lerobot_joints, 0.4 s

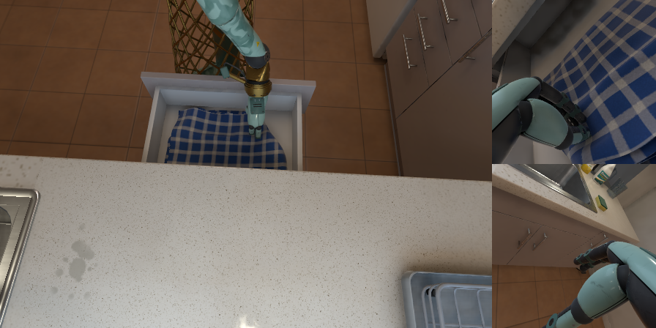R joints 143 5 60 90 108 63 -105, 427 5 1042, 0 0 -100, 100 0 0, 81, tips 13 -10 103, 18 89 104, 3 90 105. L joints 120 42 -51 115 -36 45 40, 208 488 771, -3 -3 -100, -59 -80 4, 5, tips 13 -30 104, 18 -47 105, 4 -49 105. Torso joints 634. Camera 461 728 1457, -23 -24 -94, -74 67 1
{"right_j1.pos": 143.2, "right_j2.pos": 5.5, "right_j3.pos": 59.8, "right_j4.pos": 89.5, "right_j5.pos": 108.4, "right_j6.pos": 62.7, "right_j7.pos": -105.0, "right_grip.pos": 100, "right_thumb_x.pos": 12.6, "right_thumb_y.pos": -10.3, "right_thumb_z.pos": 103.3, "right_index_x.pos": 17.8, "right_index_y.pos": 89.0, "right_index_z.pos": 104.3, "right_middle_x.pos": 3.4, "right_middle_y.pos": 89.6, "right_middle_z.pos": 105.3, "left_j1.pos": 120.0, "left_j2.pos": 41.9, "left_j3.pos": -51.2, "left_j4.pos": 115.2, "left_j5.pos": -36.5, "left_j6.pos": 45.5, "left_j7.pos": 40.5, "left_grip.pos": 6, "left_thumb_x.pos": 13.1, "left_thumb_y.pos": -30.3, "left_thumb_z.pos": 104.4, "left_index_x.pos": 17.5, "left_index_y.pos": -46.8, "left_index_z.pos": 105.0, "left_middle_x.pos": 4.2, "left_middle_y.pos": -48.9, "left_middle_z.pos": 105.0, "t1.pos": 634.5}

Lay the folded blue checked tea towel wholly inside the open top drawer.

{"right_j1.pos": 143.2, "right_j2.pos": 5.4, "right_j3.pos": 59.8, "right_j4.pos": 89.3, "right_j5.pos": 108.5, "right_j6.pos": 62.8, "right_j7.pos": -105.0, "right_grip.pos": 100, "right_thumb_x.pos": 12.6, "right_thumb_y.pos": -10.3, "right_thumb_z.pos": 103.3, "right_index_x.pos": 17.8, "right_index_y.pos": 89.0, "right_index_z.pos": 104.3, "right_middle_x.pos": 3.4, "right_middle_y.pos": 89.6, "right_middle_z.pos": 105.3, "left_j1.pos": 120.4, "left_j2.pos": 41.8, "left_j3.pos": -51.6, "left_j4.pos": 115.3, "left_j5.pos": -37.0, "left_j6.pos": 45.2, "left_j7.pos": 40.7, "left_grip.pos": 47, "left_thumb_x.pos": 13.0, "left_thumb_y.pos": -10.6, "left_thumb_z.pos": 104.1, "left_index_x.pos": 17.3, "left_index_y.pos": -70.9, "left_index_z.pos": 105.6, "left_middle_x.pos": 3.3, "left_middle_y.pos": -68.5, "left_middle_z.pos": 105.9, "t1.pos": 634.3}
